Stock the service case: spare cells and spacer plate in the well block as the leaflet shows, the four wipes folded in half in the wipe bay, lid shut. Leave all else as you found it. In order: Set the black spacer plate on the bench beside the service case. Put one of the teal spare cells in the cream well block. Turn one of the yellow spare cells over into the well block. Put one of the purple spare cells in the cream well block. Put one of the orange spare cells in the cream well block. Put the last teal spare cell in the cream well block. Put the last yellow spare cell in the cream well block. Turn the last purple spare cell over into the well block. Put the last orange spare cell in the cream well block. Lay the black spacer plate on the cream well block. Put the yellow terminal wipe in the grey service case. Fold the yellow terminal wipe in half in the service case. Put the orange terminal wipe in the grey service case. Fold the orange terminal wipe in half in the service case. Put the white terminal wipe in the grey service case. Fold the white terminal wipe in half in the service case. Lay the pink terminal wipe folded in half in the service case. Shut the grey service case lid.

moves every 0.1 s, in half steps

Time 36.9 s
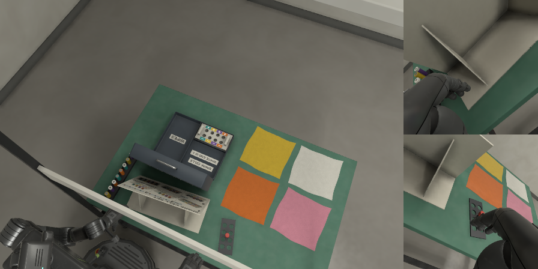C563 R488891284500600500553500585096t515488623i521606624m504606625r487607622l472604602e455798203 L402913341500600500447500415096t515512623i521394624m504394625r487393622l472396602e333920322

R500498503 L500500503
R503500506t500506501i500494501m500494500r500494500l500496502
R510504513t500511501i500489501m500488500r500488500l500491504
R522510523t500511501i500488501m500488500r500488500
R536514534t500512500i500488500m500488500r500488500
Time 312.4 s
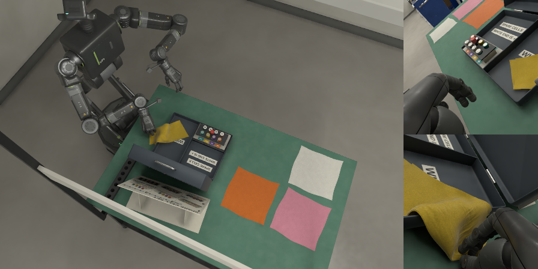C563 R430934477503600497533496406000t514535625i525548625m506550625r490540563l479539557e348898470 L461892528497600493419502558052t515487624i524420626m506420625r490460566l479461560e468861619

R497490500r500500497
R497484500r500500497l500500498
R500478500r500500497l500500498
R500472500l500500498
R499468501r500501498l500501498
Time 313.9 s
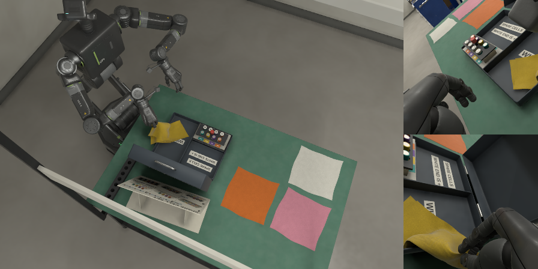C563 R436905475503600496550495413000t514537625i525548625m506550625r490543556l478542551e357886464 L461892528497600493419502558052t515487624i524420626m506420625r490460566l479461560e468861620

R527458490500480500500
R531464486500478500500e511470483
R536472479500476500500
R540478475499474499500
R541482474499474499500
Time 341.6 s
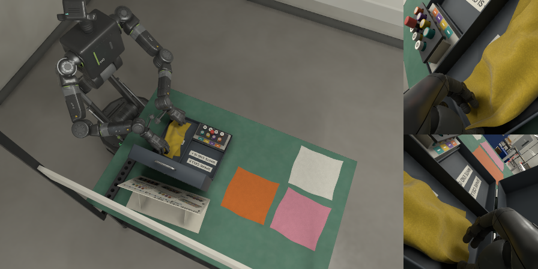C563 R446929445505598482590488459026t515526625i524567625m506567625r490540566l479539560e342886458 L465930493487595529412476540027t515474624i524432626m506432625r490460566l478461559e446877568

hold
hold
R497488503501500499500 L499488504496500501500
R496478504 L497478506491498503500
R496474504504500499500 L497472506490498504500
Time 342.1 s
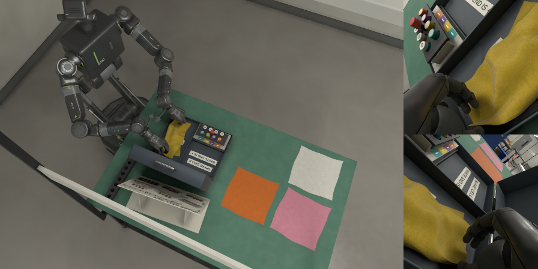C563 R446927445506598483590487459026t515526625i524567625m506567625r490540566l479539560e342886458 L465927493486596525412476540027t515474624i524432626m506432625r490460566l478461559e447878570

R496474504 L499472507489498503500
R496474501504498499500 L500472506487496504500
R496474501506498497500 L500474506487496504500
R497472503506500497500 L500472506484496504500
R497472503506500497500 L501472507480496505500
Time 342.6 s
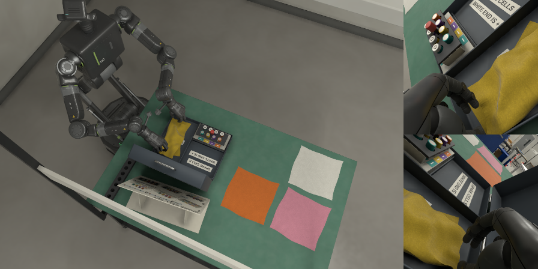C563 R445921445508599488590488459026t515526625i524567625m506567625r490540566l479539560e340883456 L464921493482597513411478540027t515474624i524432626m506432625r490460566l478461559e450879576

R497472503507500496500 L503470509476496504500
R497472503509498497500e494484489 L503472509476496501500
R497472503509498497500 L501474507479496498500
R499474501506500497500 L501476504483498497500
R499476501 L500478503486498494500
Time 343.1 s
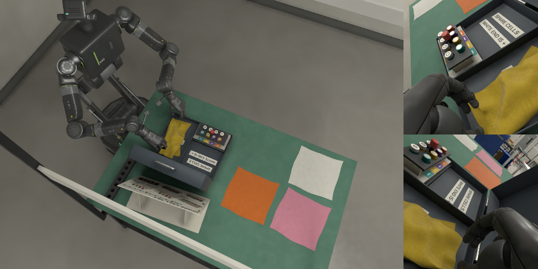C563 R445914446511599495590488459026t515526625i524567625m506567625r490540566l479539560e339880454 L465913493482598492410487541027t515474624i524432626m506432625r490460566l478461559e453882585

R501478501501500499500 L500480503490498490500
R501482501 L500482503490500484500
R501482501 L501482501490500482500
R500484503501500499500 L500484503489500480500
R500486503 L500486503490500479500e506500514
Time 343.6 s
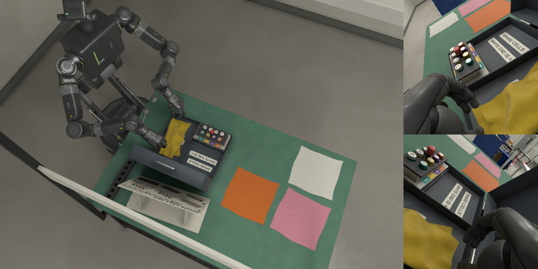C563 R445909446512599497590487459026t515526625i524567625m506567625r490540566l479539560e339879453 L466909493498598482409506541027t515474624i524432626m506432625r490460566l478461559e454883589

L500492503494500486500
R501494501
hold
hold
Ri500501500
Rt515507500i501513501m500505502r500500501
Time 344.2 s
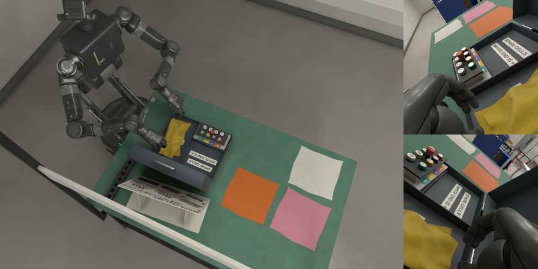C563 R445909445512599497590487459026t515526625i524567625m506567625r490540566l479539560e340879453 L466909493502598481409510541027t515474624i524432626m506432625r490460566l478461559e454883590

Rt539524492i503539497m500524505r499500517l500499504
Rt550543476i503562483m500556498r496527548l497508529
Rt537557461i502559474m498568484r492579546l487542544
Rt504558455i500537476m498558474r493598517l479574527
Rt490538470i500516485m498532479r496576488l482575498
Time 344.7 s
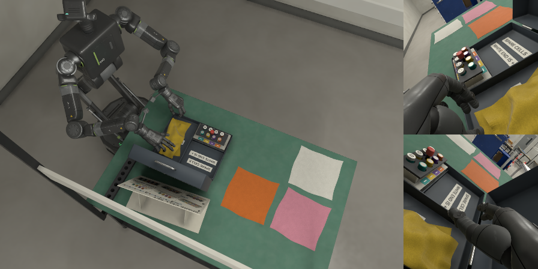C563 R445909445512599497590487459042t571575596i527633608m506630621r485587621l471558600e340879453 L466909493502598481409510541027t515474624i524432626m506432625r490460566l478461559e454883589

Rt489517486i499502497m499508494l493537490
Rt495502500i496489511m499491507r500509492l500512492
Rt497487509i490459526m499458519r501481512l502494504
Rt489472513i492427526m500413502r504433515l507462511
Rt478459508i496422513m502409466r507405483l515429492
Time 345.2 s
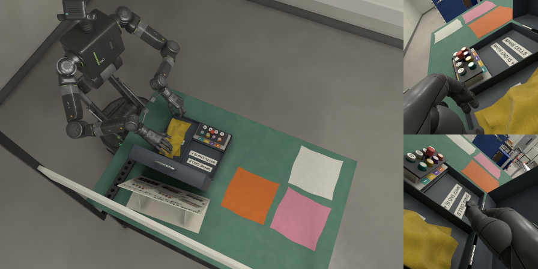C563 R445909445512599497590487459000t554590585i518604625m503604625r484616617l462605599e340879453 L466909493502598481409510541027t515474624i524432626m506432625r490460566l478461559e454883589

Rt469456497i499449501m503439450r506425454l515433466
Rt476468495i499477497r504465449l518465457
Rt485482494i499495499r501494473l508493476
Rt494493497i499500500m500500496l501499492
R500498503t497497497i501495499l500500496
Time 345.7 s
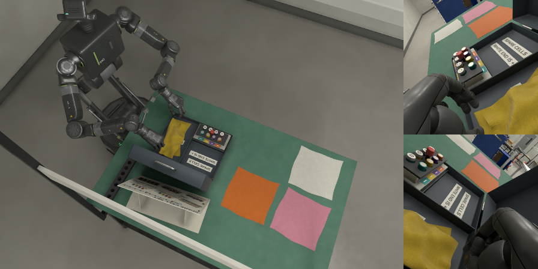C563 R445909445512599497590487459000t523546582i516553626m506543575r490540567l478538563e340879453 L466909493502598481409510541027t515474624i524432626m506432625r490460566l478461559e454883589

R504502501m500500499
R510506502
R520514500497500497500
R530522499494500497500
R538532499493500496500
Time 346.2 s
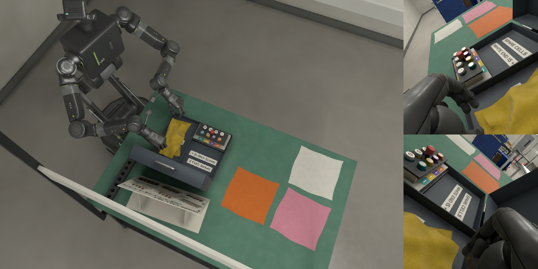C563 R449912445513599495590486459000t521544580i517548625m506544574r490540566l478539559e343880455 L466909493502598481409510541027t515474624i524432626m506432625r490460566l478461559e454883589

R542534498493500493500
R545536498493500493500
R545536498493502493500
R540536498494502494500
R534534497494500494500
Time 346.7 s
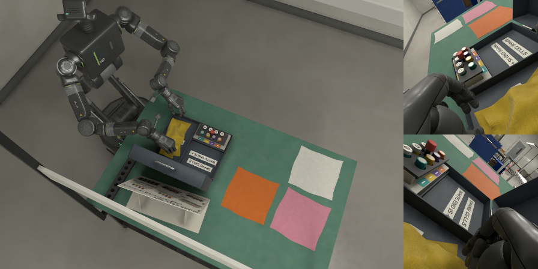C563 R462923443519598489589479459000t521544580i517548625m506544574r490540566l478539559e352885461 L466909493502598481409510541027t515474624i524432626m506432625r490460566l478461559e454883589

R525530497
R516528499497500497500
R508522500
R503518503
R500514500
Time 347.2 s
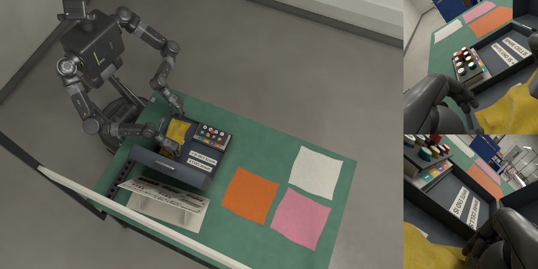C563 R466931442521597487588476460000t521544580i517548625m506544574r490540566l478539559e356887464 L466909493502598481409510541027t515474624i524432626m506432625r490460566l478461559e454883590

R500512500
R499508501
R500504503
hold
R500498503
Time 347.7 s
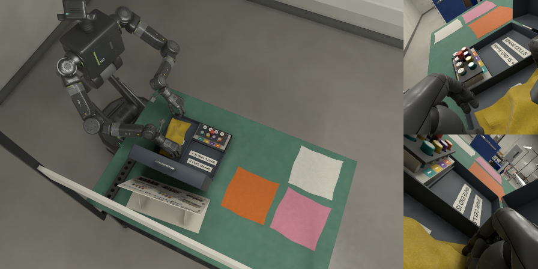C563 R467933442521597487588476460000t521544580i517548625m506544574r490540566l478539559e356888465 L466909493502598481409510541027t515474624i524432626m506432625r490460566l478461559e454883590

R499498501
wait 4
R499498501
R499498499
R496498496
R496498493
R494498491
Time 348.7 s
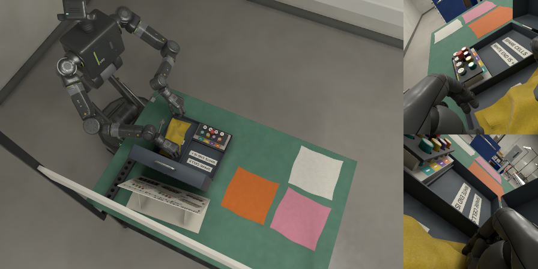C563 R466934441521597487588476460000t521544580i517548625m506544574r490540566l478539559e356888465 L466909493502598481409510541027t515474624i524432626m506432625r490460566l478461559e454883590

R493498490
R493498490
R494498489
R494496489
R494494491
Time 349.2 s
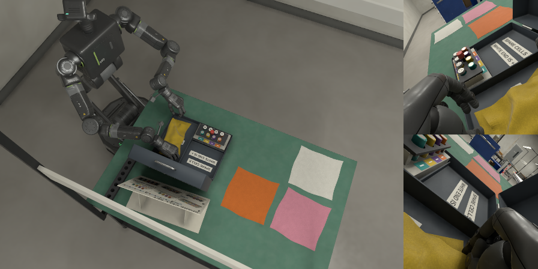C563 R465934438521597487588476460000t521544580i517548625m506544574r490540566l478539559e355887464 L466909493502598481409510541027t515474624i524432626m506432625r490460566l478461559e454883590

R494494494
R497490497
R497486500
R494484503e494490491
R490482504
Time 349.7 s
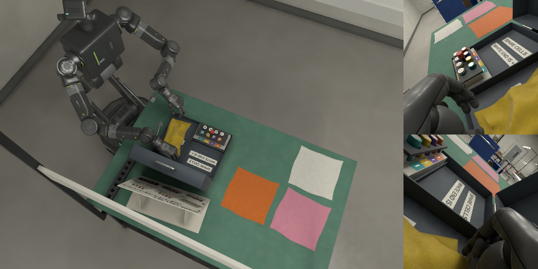C563 R464932437521597487588476460000t521544580i517548625m506544574r490540566l478539559e354886462 L466909493502598480409510541027t515474624i524432626m506432625r490460566l478461559e454883590

R486480506
R483482508
R484480507
R486482506
R489486506
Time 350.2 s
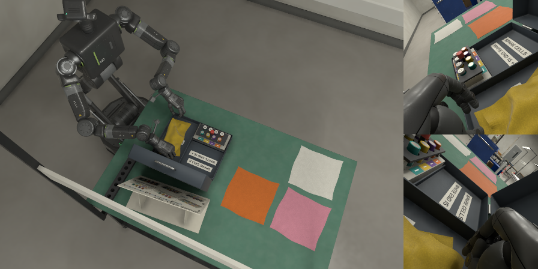C563 R460927438521597487588476460000t521544580i517548625m506544574r490540566l478539559e349885460 L466909493502598481409510541027t515474624i524432626m506432625r490460566l478461559e454883590

R493490504
hold
hold
R501500504
R506500506
R510504507
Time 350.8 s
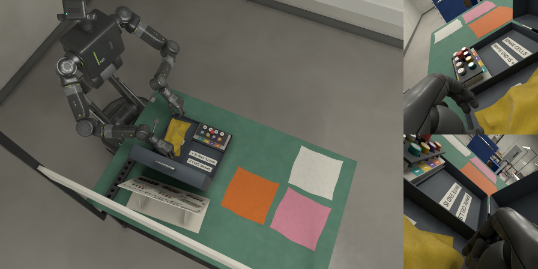C563 R460926438521597487588476460000t521544580i517548625m506544574r490540566l478539559e349885460 L466909493502598481409510541027t515474624i524432626m506432625r490460566l478461559e454883590

R515506507
R520508509
R523510512
R523510512
R520510512
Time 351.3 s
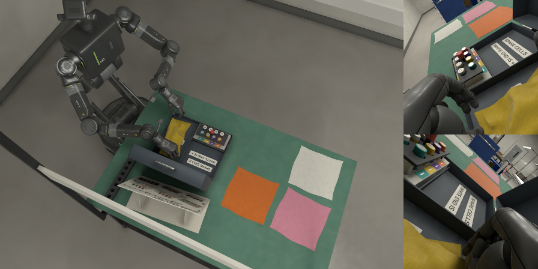C563 R465930440521597487588476460000t521544580i517548625m506544574r490540566l478539559e355886463 L466909493502598481409510541027t515474624i524432626m506432625r490460566l478461559e454883590

R514510509
R508510506
R504508501
R501508501
R500506503
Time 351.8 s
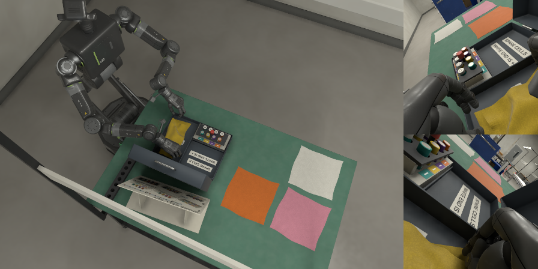C563 R468933441521597487588476460000t521544580i517548625m506544574r490540566l478539559e358887465 L466909493502598481409510541027t515474624i524432626m506432625r490460566l478461559e454883590

R500504503
R499502501
R499500501
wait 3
R499500501
R499500499
R497500497
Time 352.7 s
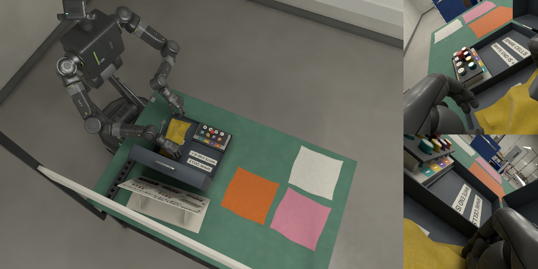C563 R468934441521597487588476460000t521544580i517548624m506544574r490540566l478539559e358887465 L466909493502598481409510541027t515474624i524432626m506432625r490460566l478461559e454883590

R494500494
R494500491i499500500
R493500490
R492500489
R492500489i499501500
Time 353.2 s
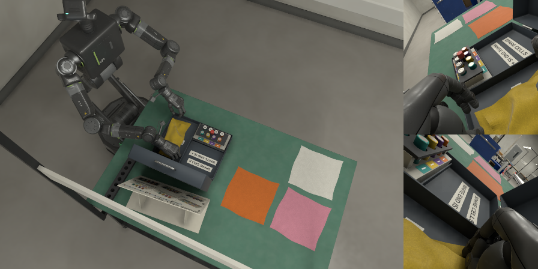C563 R467934439521597487588476460000t521544580i517547624m506544574r490540566l478539559e357887465 L466909493502598480409510541027t515474624i524432626m506432625r490460566l478461559e454883590

R494500489
R494498489
R493498490
R492496491i499503501
R494492494
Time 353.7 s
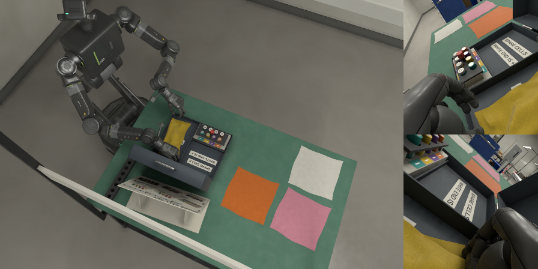C563 R465934436521597487588476460000t521544580i517546624m506544574r490540566l478539559e356886463 L466909493502598481409510541027t515474624i524432626m506432625r490460566l478461559e454883590

R496488499i499503501
R497484503
R493484504i499500500
R489484506i500499500
R484484507
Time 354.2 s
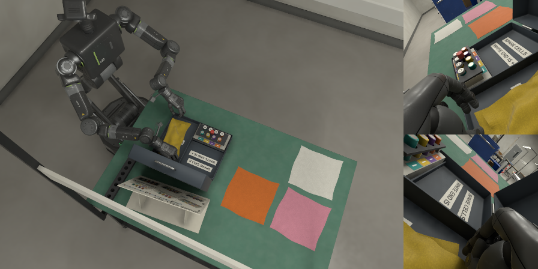C563 R463931436521597487588476460000t521544580i517548625m506544574r490540566l478539559e354885462 L466909493502598481409510541027t515474624i524432626m506432625r490460566l478461559e454883590

R480482508
R480484508
R483486505
R489492506
R491494506
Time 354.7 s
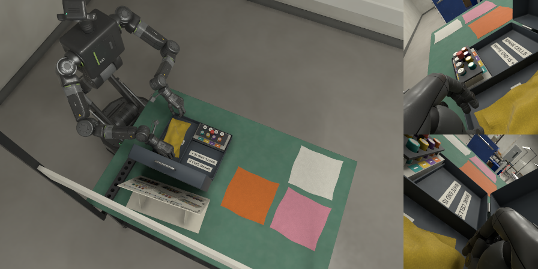C563 R459928437521597487588476460000t521544580i517548625m506544574r490540566l478539559e349886460 L466909493502598481409510541027t515474624i524432626m506432625r490460566l478461559e454883590

hold
hold
hold
R499498501 L500504500
R499500501 L503514497
R497504500 L509528494504500501500
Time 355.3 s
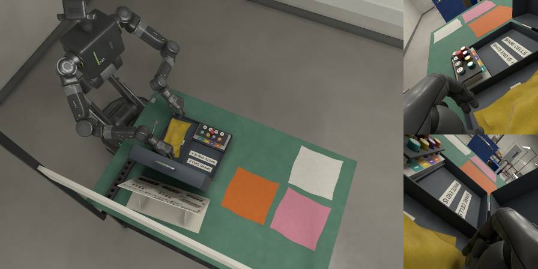C563 R458928437521597487588476460000t521544580i517548625m506544574r490540566l478539559e348886460 L467910493502598481409510541027t515474624i524432626m506432625r490460566l478461559e454883589

R494508500 L513538490508500500500
R493510499 L514550486510500502500
R493510499 L516556485511500503500
R494510500e497498497 L514552486510500502500
R496508501 L511546489507500501500
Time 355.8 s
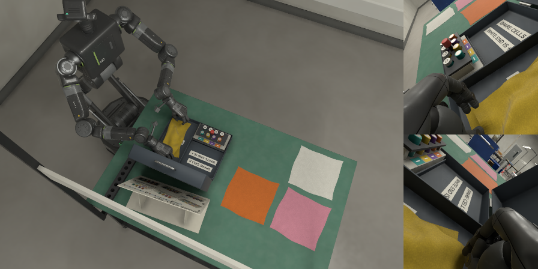C563 R457931436521597487588476460000t521544580i517548625m506544574r490540566l478539559e347886460 L471924489500600490409504542027t515474624i524432626m506432625r490460566l478461559e450885584

R497506500 L509534494
R499506501 L506524497503498500500
R500506503 L503516500
R500504503 L501512501
R499504501 L500510503
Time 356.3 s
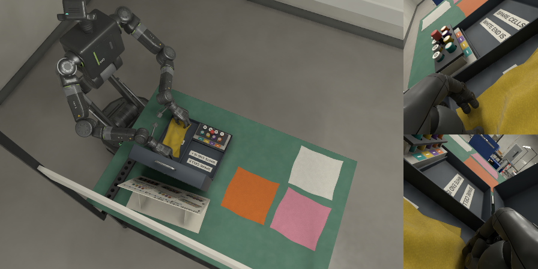C563 R457933436521597487588476460000t521544580i517548625m506544574r490540566l478539559e347887460 L472931487500600493409503541027t515474624i524432626m506432625r490460566l478461559e448886581

R500502503 L500508503
R500500503 L500506503
R500500503
Lt500499500
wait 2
R501500501 Lt500499501
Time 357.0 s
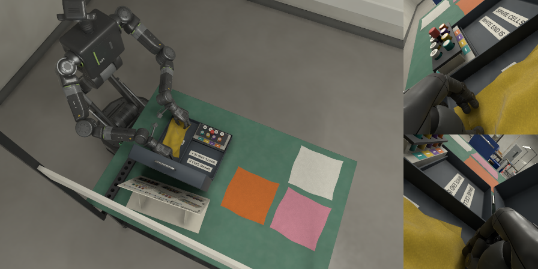C563 R457934436521597487588476460000t521544580i517548624m506544574r490540566l478539559e347887460 L472933487500600493409503541026t515474624i524432626m506433625r490460566l478461559e448887581

R504500501 L503500503
R507500501 L506500503
R508500503 L508502503
R511500503i500503501 L511502503
R516500502i499504501 L514502503
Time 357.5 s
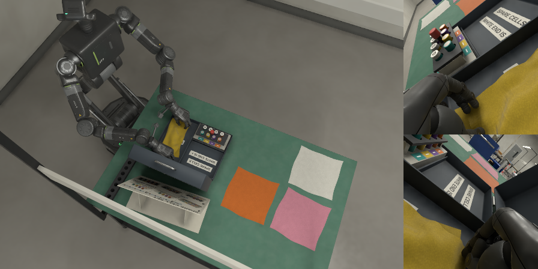C563 R459934436521597487588476460000t521544580i518545623m506544574r490540566l478539559e349887461 L474933487499600493409502541028t515476625i524432626m506433625r490460566l478461559e448886581

R516500502 L514502503t499497499
R516498502 L513502504t499496499
R516498502i499503501 L513502504e507494504
R514498500i500502501 L516502504t499496499
R513498502 L514500506
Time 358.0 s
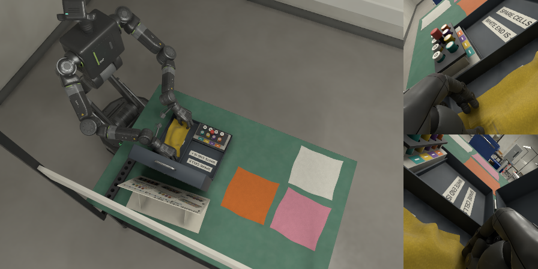C563 R463934435521597487588476460000t521544580i518546623m506544574r490540566l478539559e353886462 L477933487499600493409502541026t515474625i524432626m506433625r490460566l478461559e449885581

R513496502 L513500504t499497499
R510492502i499503501 L511496503t499498499
R504490501 L506494503
R500484503 L503488503
R496478504i500499500 L497482503t500502500
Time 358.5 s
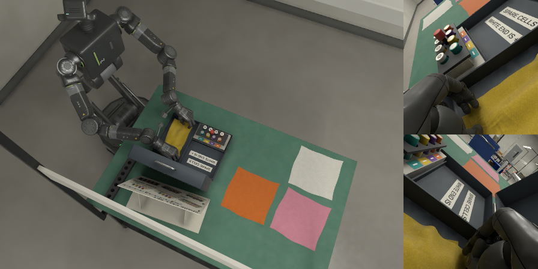C563 R464932435521597487588476460000t521544580i517548625m506544574r490540566l478539559e355885462 L479932488500600493409502541023t515471624i524432626m506433625r490460566l478461559e450884581

R486472508501500501500 L493476504497500500500t500502501
R479466513503500503500i500499500 L489470508496500499500
R472458520504500504500 L481460513496502499500
R466452522506500506500 L476452515496500499500
R462450524506500506500 L472446517493500499500
